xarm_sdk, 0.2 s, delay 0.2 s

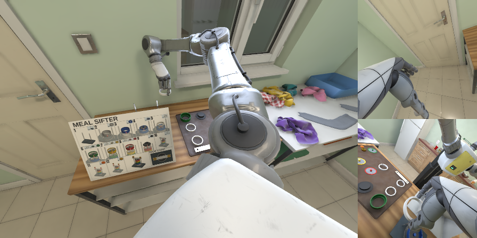R 536 -485 259, -1 1 -100, -91 41 1, 44, tips 11 7 134, 16 85 136, 7 49 68, -11 47 60. L 490 448 372, 0 0 -100, -100 0 0, 104, tips 9 10 133, 25 -112 135, 6 -113 135, -11 -113 131. Base. Head -51 45. Camera 105 -64 625, 44 -55 -71, -78 -62 0
right.set_servo_cartesian([536.0, -484.8, 258.6, 179.5, 0.1, -114.2])
right.set_gripper_position(361)
right.move_thumb(11.4, 6.8, 134.0)
right.move_index(15.7, 85.4, 135.5)
right.move_middle(6.9, 48.5, 67.5)
right.move_ring(-10.6, 46.7, 60.4)
left.set_servo_cartesian([490.3, 448.3, 371.6, 179.9, 0.0, -90.0])
left.set_gripper_position(850)
left.move_thumb(8.8, 9.9, 133.1)
left.move_index(24.9, -112.5, 134.8)
left.move_middle(6.5, -112.6, 135.3)
left.move_ring(-11.4, -113.3, 131.3)
base.move(0.0, 0.0, 0.0)
head.move(-51.5, 45.1)

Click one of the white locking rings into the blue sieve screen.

right.set_servo_cartesian([585.1, -406.4, 261.3, 179.7, 0.1, -123.4])
right.set_gripper_position(239)
right.move_thumb(12.3, 20.3, 133.3)
right.move_index(16.7, 72.9, 134.3)
right.move_middle(7.0, 47.7, 68.1)
right.move_ring(-10.6, 46.8, 60.5)
left.set_servo_cartesian([490.5, 449.0, 371.3, 179.9, -0.1, -90.0])
base.move(0.0, 0.1, 0.0)
head.move(-51.3, 45.0)
